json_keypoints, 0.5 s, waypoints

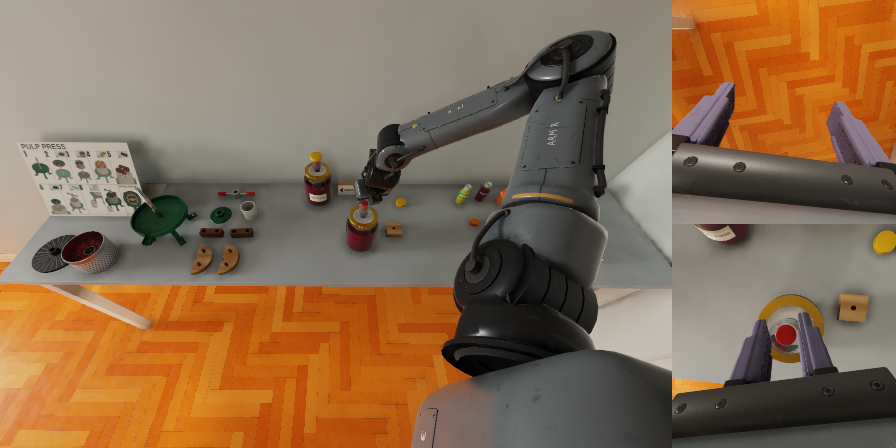R 310 -619 253, 25 -36 -90, -81 -58 0, 29. L 564 343 150, 11 -9 -99, 8 -99 10, 94. Base. Head -68 54. Camera 188 -68 872, 22 -55 -81, -93 -38 0
{"right": {"points": [279.9, -576.6, 360.9, 330.1, -605.1, 252.8, 290.2, -633.7, 253.0]}, "left": {"points": [550.3, 354.0, 268.4, 568.3, 286.1, 155.6, 559.7, 399.2, 143.8]}, "base": [0.0, 0.0, 0.000], "head": [-1.186, 0.940]}

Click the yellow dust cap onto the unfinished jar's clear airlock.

{"right": {"points": [278.5, -578.3, 373.1, 344.9, -595.1, 265.0, 272.3, -647.1, 265.3]}, "base": [-0.1, 0.0, 0.000]}
